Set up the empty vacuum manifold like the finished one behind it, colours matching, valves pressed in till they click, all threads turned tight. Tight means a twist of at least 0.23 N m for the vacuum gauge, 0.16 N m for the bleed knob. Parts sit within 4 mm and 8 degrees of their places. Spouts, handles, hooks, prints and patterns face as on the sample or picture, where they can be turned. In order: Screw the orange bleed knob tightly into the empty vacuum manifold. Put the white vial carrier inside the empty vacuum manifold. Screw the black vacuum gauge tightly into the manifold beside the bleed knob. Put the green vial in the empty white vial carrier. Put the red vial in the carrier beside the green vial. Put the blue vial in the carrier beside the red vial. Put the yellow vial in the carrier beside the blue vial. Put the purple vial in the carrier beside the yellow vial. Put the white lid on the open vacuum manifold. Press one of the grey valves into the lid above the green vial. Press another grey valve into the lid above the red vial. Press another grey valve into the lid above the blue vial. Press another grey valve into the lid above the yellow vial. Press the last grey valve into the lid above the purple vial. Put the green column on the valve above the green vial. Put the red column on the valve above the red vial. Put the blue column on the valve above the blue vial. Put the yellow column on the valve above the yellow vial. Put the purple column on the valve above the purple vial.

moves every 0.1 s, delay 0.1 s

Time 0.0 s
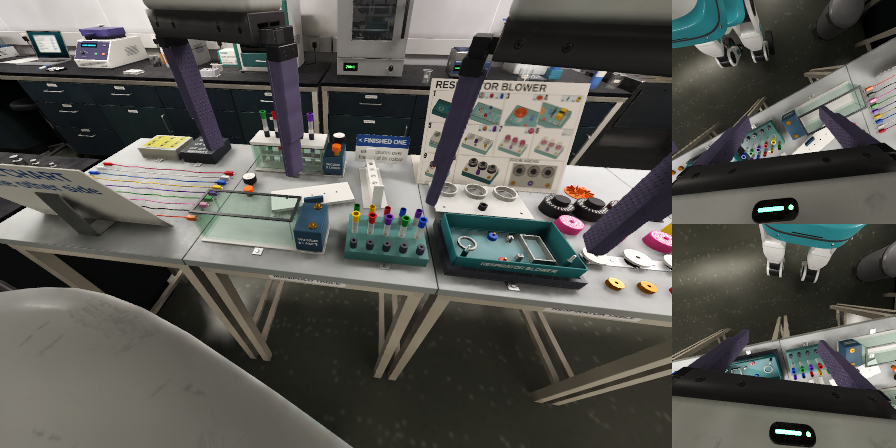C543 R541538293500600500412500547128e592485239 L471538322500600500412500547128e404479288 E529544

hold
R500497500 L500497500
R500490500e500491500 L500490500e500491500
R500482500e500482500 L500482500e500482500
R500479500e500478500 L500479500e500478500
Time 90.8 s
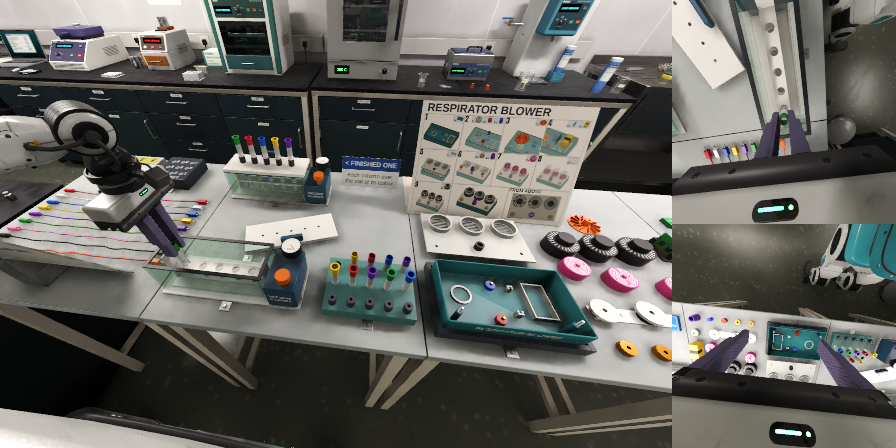C545 R603538277500600500401500515128e631505216 L412601329499600500487500401015e370527267 E509546

L500521500
L500517500
L500510500
L500504500
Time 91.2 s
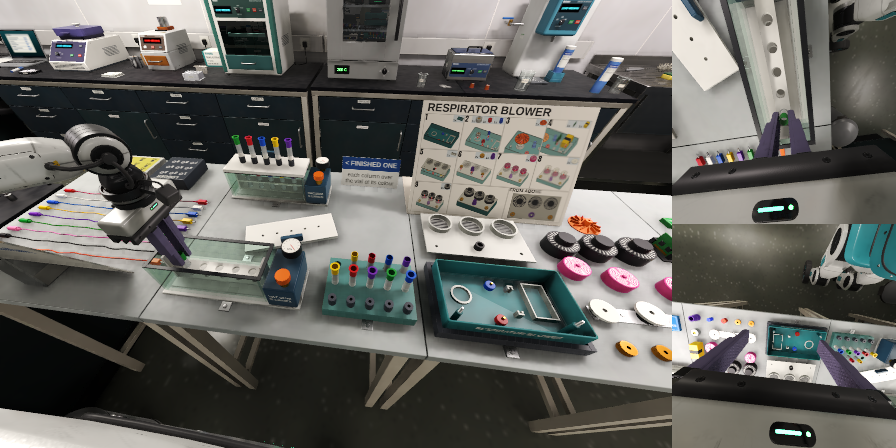C545 R603538277500600500401500515128e631505216 L412609329499600500487500401015e370529268 E509546

hold
hold
L500500500500500500510
hold
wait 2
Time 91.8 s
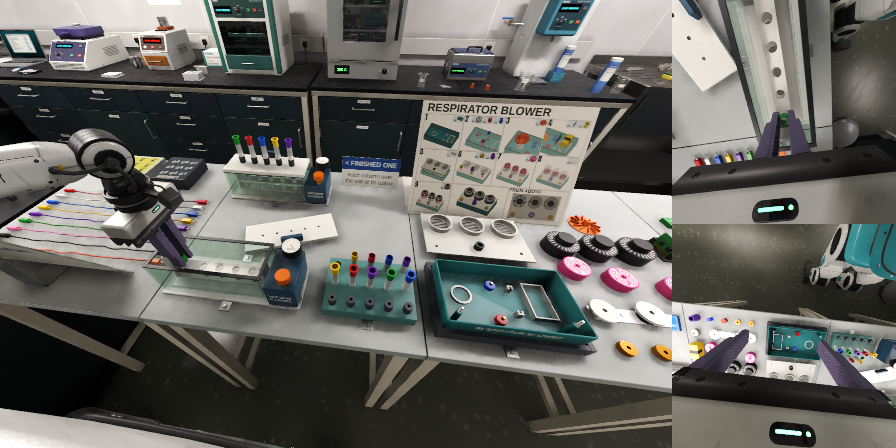C545 R603538277500600500401500515128e631505216 L412610329499600500487500401015e370529268 E509546

hold
hold
L500499500
L500493500
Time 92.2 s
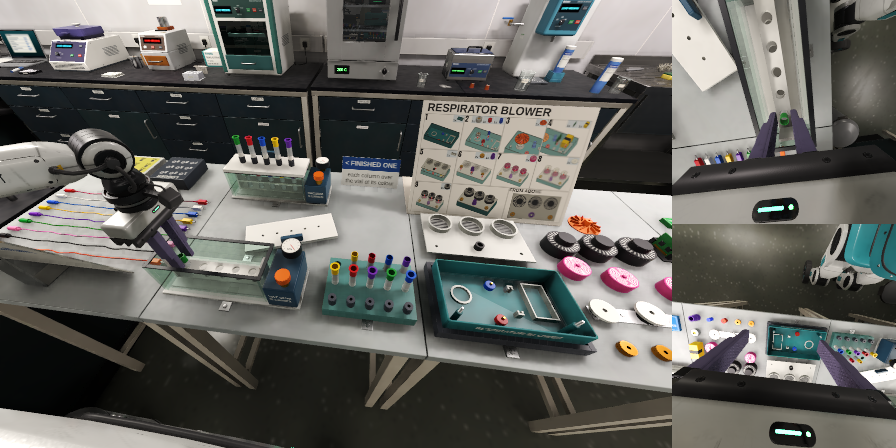C545 R603538277500600500401500515128e631505216 L412610329499600500487500401025e370529268 E509546

L502484500500500500507
L512475500e503491504
L525470501e507487511
L541475501500500500500e514485521
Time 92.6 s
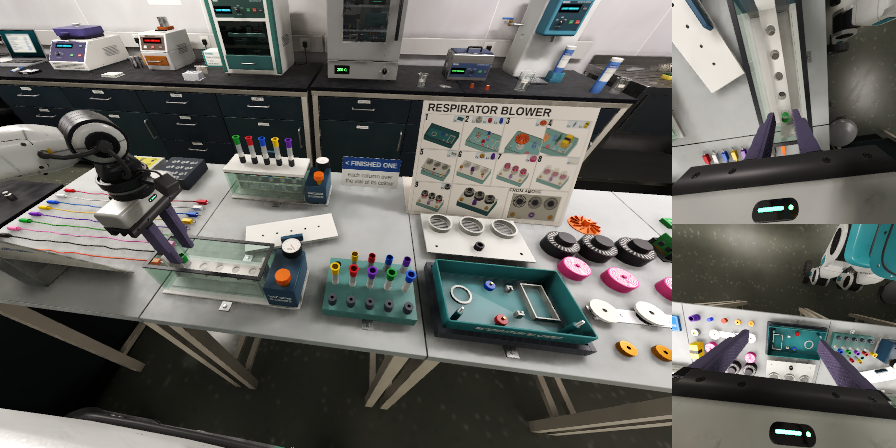C545 R603538277500600500401500515128e631505216 L415602329499600500487500401032e371527268 E509546

L553484501e521483529
L558490501e527482533
L560494500
L560496501
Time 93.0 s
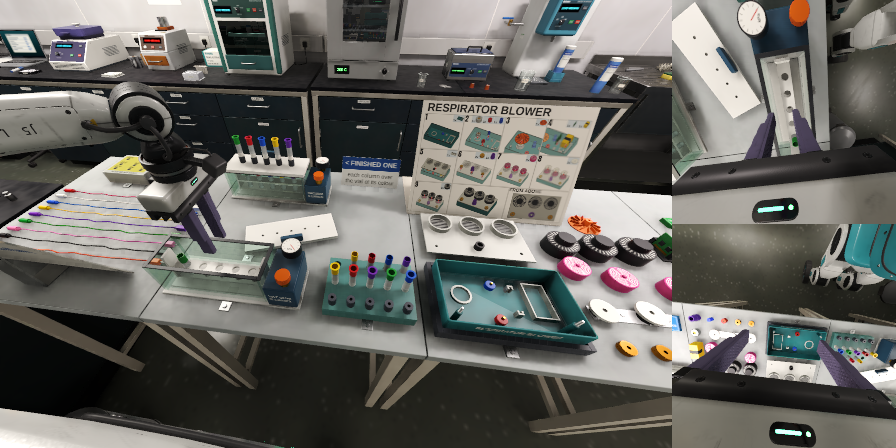C545 R603538277500600500401500515128e631505216 L438595330499600500487500401032e380520280 E509546

L560496501
L560497501
L560499501e545490527
L559499501
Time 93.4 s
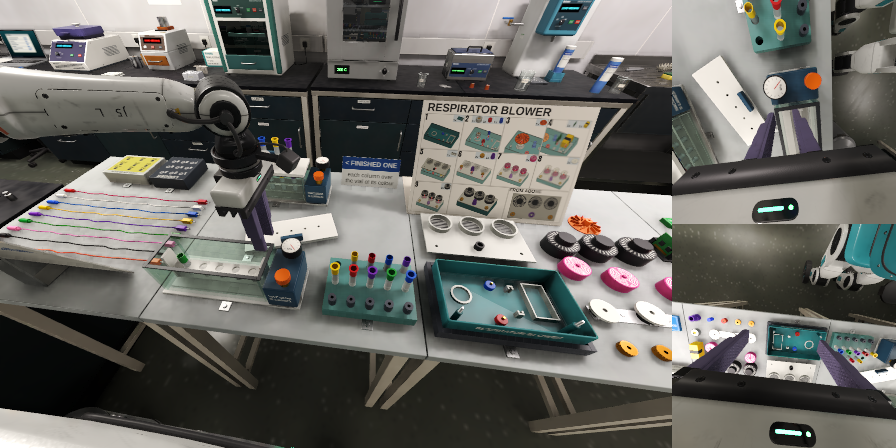C545 R603538277500600500401500515128e631505216 L465594330499600500487500401032e397515295 E509546

L559499501
L560501501
L560503501
L559505501
